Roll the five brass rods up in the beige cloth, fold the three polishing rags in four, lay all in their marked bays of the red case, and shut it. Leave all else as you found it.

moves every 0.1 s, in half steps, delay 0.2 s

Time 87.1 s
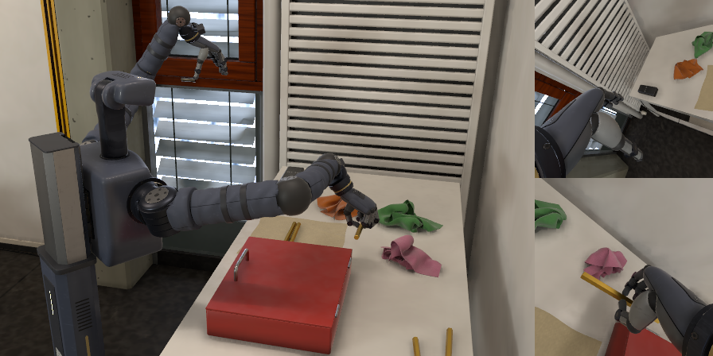C522 R567707662500600500597500474003t518533607i519556608m506545563r490543556l478542551e513649593 L451618778500600500420500440096t515512623i521394624m504394625r487393622l472396602e384633769

R454512568
R452512565
R449512559
R447514553e495494551
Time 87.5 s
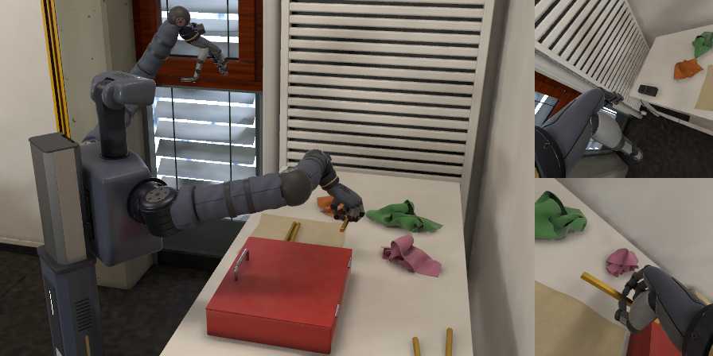C522 R559710678500600500597500474003t518533607i519556608m506545563r490543556l478542551e514649606 L451618778500600500420500440096t515512623i521394624m504394625r487393622l472396602e384633769

R446514547e494496542
R446512538t498502498i502493496
R442514531
R435516528
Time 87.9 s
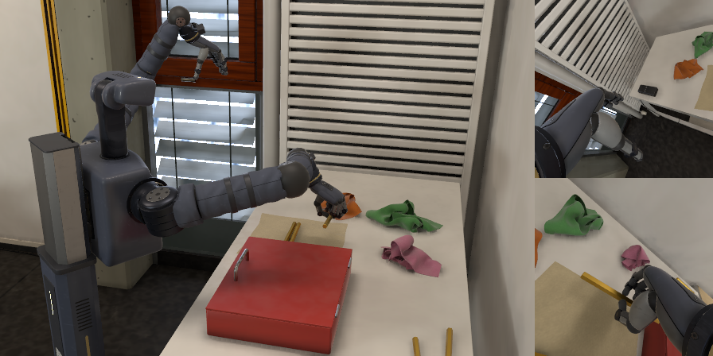C522 R547713690500600500597500474003t518533607i519556608m506545563r490543556l478542551e513649617 L451618778500600500420500440096t515512623i521394624m504394625r487393622l472396602e384633769

R429518529
R427520530
R430520526
R435520523
